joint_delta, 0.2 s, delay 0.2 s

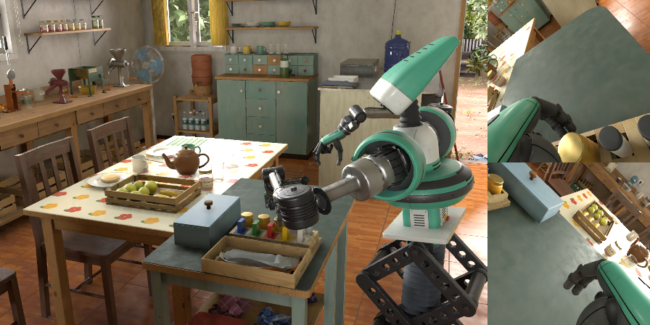R joints 101 90 -88 134 79 -60 25, 422 -253 994, 1 0 -100, 92 38 1, 62, tips 15 9 124, 24 85 126, 6 85 126, -10 40 66, -21 39 60. L joints 73 64 -76 119 84 -52 -11, 434 123 887, -2 0 -100, -45 89 1, 42, tips 15 -18 125, 24 -74 125, 6 -75 125, -10 -43 56, -22 -42 51. Torso joints 242. Base. Camera -361 1556 1594, 53 -80 -29, -84 -54 -2

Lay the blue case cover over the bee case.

R500500500500500500500501t500500500i500500500m500500500r500500500l500500500 L500500500500500500500506t500504500i500495500m500496500r500502507l501502506 B500500500
